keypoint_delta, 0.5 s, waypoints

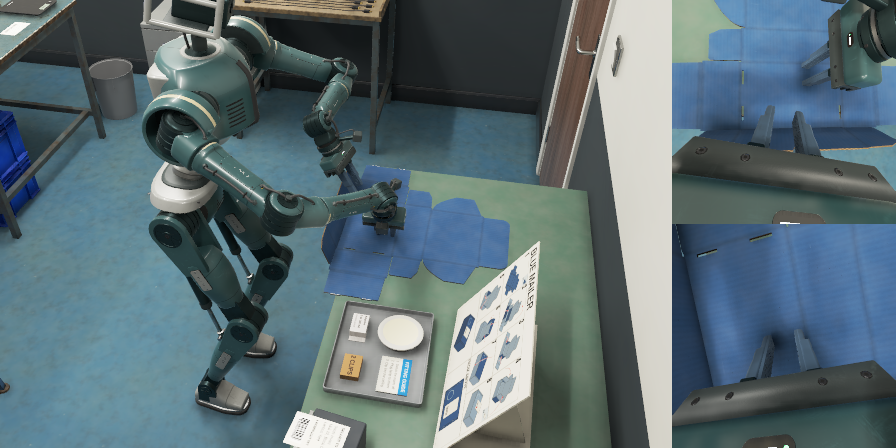R 129 1262 1461, 9 90 42, 98 0 -21, 30. L 45 1166 1544, 49 85 -18, -42 5 -90, 26. Base. Camera 2080, 0 65 76, 100 1 0

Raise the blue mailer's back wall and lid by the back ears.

R498469416481494514522495506 L590495541399528491494513496 B500500500
